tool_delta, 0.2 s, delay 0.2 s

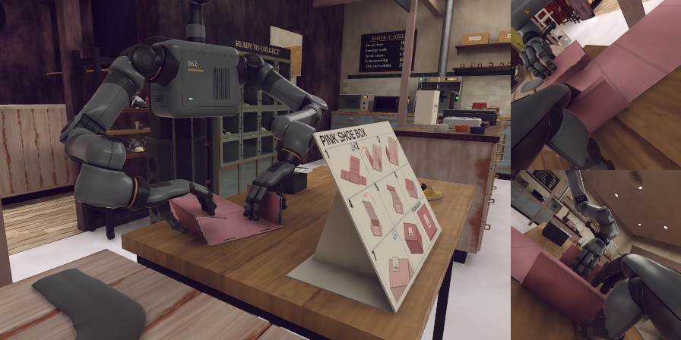R -136 265 742, 46 83 32, 68 -56 48, 52, tips 17 15 123, 27 83 125, 6 83 125, -15 79 121. L 35 299 914, 2 100 1, 82 -2 57, 96, tips 17 13 122, 29 -107 123, 6 -107 125, -18 -107 121. Base. Camera 1119, 0 20 98, 100 -1 0

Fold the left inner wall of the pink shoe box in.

R498497507500500500495t500505500i500500500m500499499r500500500 L500500507497501500500t500500500i500500500m500497500r500500500 B500500500
